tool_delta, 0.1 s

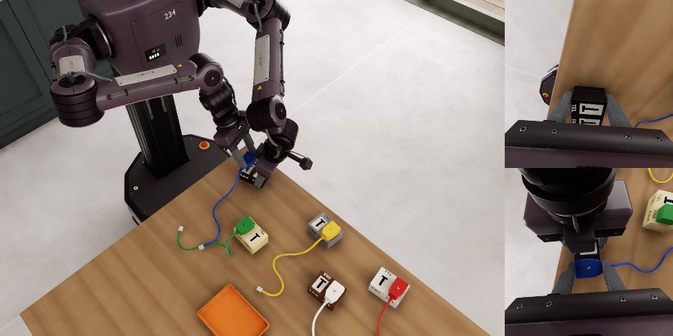R -37 928 741, 34 92 -19, -49 0 -87, 44. L 8 987 721, -22 97 13, -49 0 -87, 54. Camera 1816, -2 80 60, 100 2 0

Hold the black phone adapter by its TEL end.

R499500506500500500490 L500500500500500500490
